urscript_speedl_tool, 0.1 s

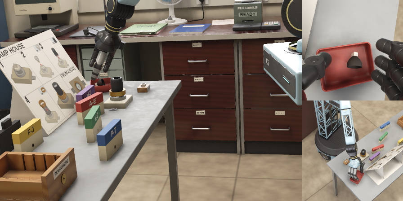R -250 455 1948, -43 88 21, 10 -18 98, 72, tips 0 -47 176, 30 46 178, 0 48 178, -30 45 178. Camera 1337, -2 29 96, 100 8 0

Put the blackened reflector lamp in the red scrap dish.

speedl(in_tool([0.042, 0.007, -0.176, 0.00, 0.00, 0.00]), a=5)
rq_move(132)
set_thumb([0.000, 0.000, 0.000])
set_index([0.000, 0.000, 0.000])
set_middle([0.000, -0.010, 0.000])
set_ring([0.000, 0.000, 0.000])
